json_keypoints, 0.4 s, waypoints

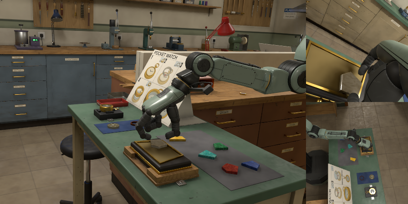R 720 -162 57, 0 0 -100, 98 -22 0, 28, tips 22 23 130, 22 86 131, 8 54 76, -13 51 67. Base. Camera 1174 583 404, -48 -84 -26, -87 49 6
{"arm": {"points": [719.3, -162.3, 177.0, 696.5, -157.0, 56.9, 743.2, -167.6, 57.1], "thumb": [22.2, 23.1, 129.5], "index": [22.4, 86.5, 130.7], "middle": [7.9, 53.8, 76.2], "ring": [-13.4, 51.2, 67.2]}, "base": [0.0, 0.0, 0.000]}

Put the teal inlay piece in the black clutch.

{"arm": {"points": [661.8, -141.8, 197.0, 639.9, -127.9, 76.9, 685.3, -155.7, 77.2], "thumb": [21.2, 20.3, 132.5], "index": [21.3, 92.4, 134.8], "middle": [7.9, 52.7, 87.7], "ring": [-13.4, 49.1, 78.3]}, "base": [0.2, 0.0, 0.000]}
